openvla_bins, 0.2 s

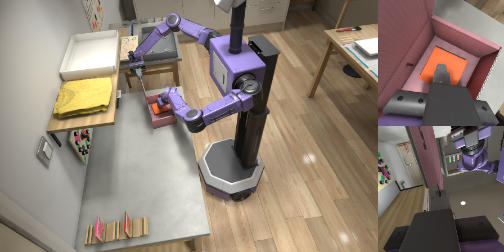R -291 -294 1502, 28 70 -65, 96 -25 14, 2. L -188 -126 1615, -41 27 87, 78 -39 49, 0. Base. Camera 1150, -6 -67 -74

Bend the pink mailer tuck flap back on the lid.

129 128 128 125 122 134 0 128 128 128 128 128 128 0 128 128 128
